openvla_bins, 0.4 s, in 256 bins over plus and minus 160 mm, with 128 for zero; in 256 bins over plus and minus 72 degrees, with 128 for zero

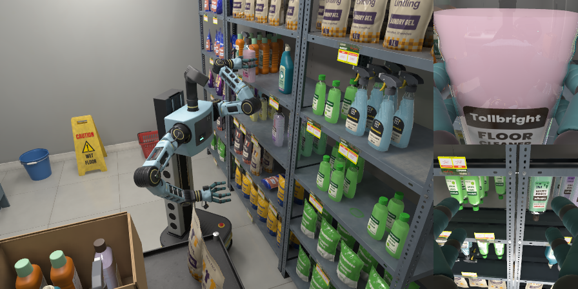R 49 250 1612, 97 -14 18, -22 -45 87, 89, tips 18 -53 131, 19 52 131, -19 53 131, -19 -53 131. L 207 -511 1850, 89 -25 38, 45 40 -80, 83, tips 19 50 132, 19 -49 133, -19 -50 133, -19 52 133. Camera 1772, -4 -89 -46

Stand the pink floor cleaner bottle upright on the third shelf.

129 154 141 128 128 128 203 128 128 128 128 128 128 128 128 128 128 128 128 129 153 141 127 128 128 154 128 128 128 128 128 128 128 128 128 128 128 128
